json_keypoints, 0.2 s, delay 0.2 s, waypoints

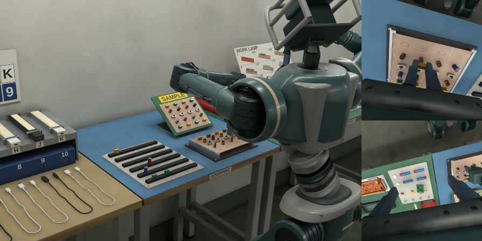R 311 -332 309, 0 0 -100, 0 100 0, 110. L 395 -88 66, 0 1 -100, 0 100 1, 17. Base. Camera -688 1099 732, 71 -60 -37, -64 -77 3
{"right": {"points": [311.2, -331.8, 429.3, 311.2, -396.9, 309.4, 311.2, -266.9, 309.3]}, "left": {"points": [394.8, -89.0, 185.5, 394.9, -69.2, 65.7, 395.0, -106.6, 65.3]}, "base": [0.0, 0.0, 0.000]}

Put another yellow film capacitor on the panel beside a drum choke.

{"left": {"points": [369.9, -133.5, 168.9, 370.0, -115.5, 49.0, 370.5, -150.6, 48.8]}, "base": [0.3, -0.1, 0.000]}
